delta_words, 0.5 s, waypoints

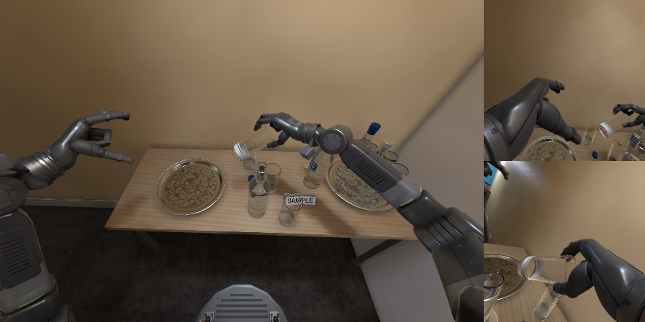R 76 397 477, -54 77 33, -53 -62 57, 56, tips 13 11 124, 25 81 125, 7 82 125, -10 43 56, -22 42 51. L -284 288 341, 78 43 45, 24 47 -85, 96, tips 15 12 123, 24 -105 124, 6 -106 125, -10 -40 66, -21 -39 60. Base. Head 0 47. Camera 698, 0 74 67, 100 0 0

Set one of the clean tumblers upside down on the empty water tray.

R left 32 up 42 near 33 tipnear 7 cw 5 tipleft 21 close 14t507549484i497473494m499475493r500500500l500500500 L right 77 down 16 away 41 tipnear 2 cw 7 tipleft 4t500500500i500500500m500500500r500500500l500500500 B500500500 E500500
